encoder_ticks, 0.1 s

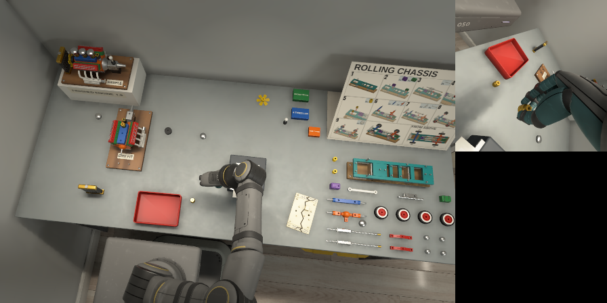R joints 101 48 81 113 -11 66 -111, 366 -114 130, 17 1 -99, -4 100 0, 9, tips 13 25 105, 18 46 106, 4 47 106. Torso joints 522. Base. Camera 136 -186 1153, 31 3 -95, 11 -99 0
3195,2597,2969,3337,1920,2800,787,9,13,25,105,18,46,106,4,47,106,522,0,0,2048

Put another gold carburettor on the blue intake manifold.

3107,2559,2985,3383,1958,2681,894,0,14,36,101,17,38,103,4,42,103,522,0,0,2048
